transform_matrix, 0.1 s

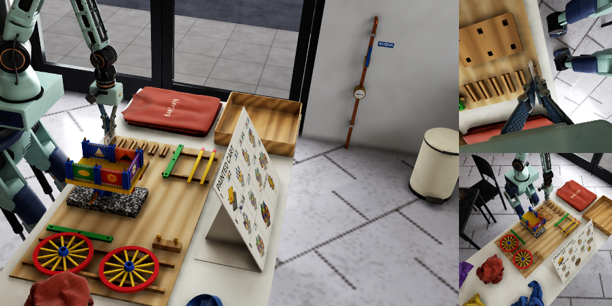R 315 50 64, 0 0 -100, -100 1 0, 3. Base. Camera 955 -1403 1070, -12 81 -57, 98 19 7
matrix: -0.007 -1.000 -0.001 0.315 -1.000 0.007 0.004 0.050 -0.004 0.001 -1.000 0.064; gripper: 0.003
base: 0.000 0.000 0.000

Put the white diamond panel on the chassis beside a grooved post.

matrix: -0.007 -1.000 0.000 0.315 -1.000 0.007 0.003 0.049 -0.003 0.000 -1.000 0.074; gripper: 0.000
